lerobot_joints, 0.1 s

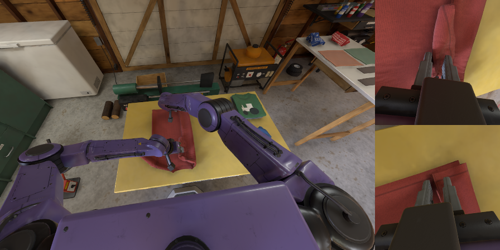R joints 92 -23 18 39 -45 -57 80, 663 -20 27, 43 -27 -86, -13 -96 23, 22. L joints 66 40 79 122 -115 -63 106, 369 0 30, 18 -41 -89, -9 -91 40, 22. Torso joints 785. Base. Head -8 58. Camera 119 -10 687, 53 -7 -85, -14 -99 0
{"right_j1.pos": 91.7, "right_j2.pos": -22.8, "right_j3.pos": 17.8, "right_j4.pos": 39.3, "right_j5.pos": -44.8, "right_j6.pos": -56.9, "right_j7.pos": 80.2, "right_grip.pos": 24, "left_j1.pos": 66.4, "left_j2.pos": 39.6, "left_j3.pos": 78.7, "left_j4.pos": 121.8, "left_j5.pos": -114.6, "left_j6.pos": -63.1, "left_j7.pos": 106.1, "left_grip.pos": 23, "t1.pos": 785.1, "forward.pos": 0.0, "left.pos": 0.0, "turn_left.pos": 0.0, "pan.pos": -7.9, "tilt.pos": 57.9}

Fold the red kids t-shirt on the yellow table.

{"right_j1.pos": 91.8, "right_j2.pos": -22.8, "right_j3.pos": 18.0, "right_j4.pos": 39.2, "right_j5.pos": -44.6, "right_j6.pos": -57.2, "right_j7.pos": 80.2, "right_grip.pos": 24, "left_j1.pos": 66.6, "left_j2.pos": 39.9, "left_j3.pos": 78.8, "left_j4.pos": 122.1, "left_j5.pos": -114.3, "left_j6.pos": -63.1, "left_j7.pos": 106.0, "left_grip.pos": 23, "t1.pos": 785.2, "forward.pos": 0.0, "left.pos": 0.0, "turn_left.pos": 0.0, "pan.pos": -8.0, "tilt.pos": 57.9}
